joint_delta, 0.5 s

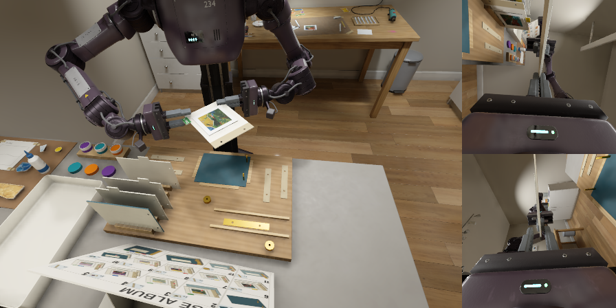R joints 48 64 -70 107 -23 55 -42, 407 -58 225, -17 99 0, 0 0 -100, 23. L joints -15 30 4 126 -66 22 -61, 350 42 222, 15 -99 0, 0 0 100, 2. Torso joints 792. Base. Camera 984 96 663, -68 -4 -73, 2 100 -8

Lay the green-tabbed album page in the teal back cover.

R502512501490495522496507 L501499497500501498498498 B500500500
